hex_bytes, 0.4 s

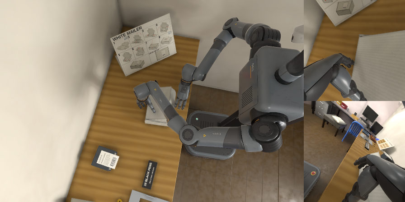R 195 1226 439, 1 100 0, -30 0 -95, 96, tips 17 -13 122, 29 106 123, 6 107 124, -18 108 121. L -24 1206 378, 40 78 -49, 50 -63 -60, 96, tips 17 13 122, 29 -105 124, 6 -107 125, -18 -107 121. Base. Camera 1309, -1 94 33, 100 1 0

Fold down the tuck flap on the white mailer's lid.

70F8277B2814744804000800800800800800800800800800800800800800800800800800800000800800800800800800800800800800800800800800800
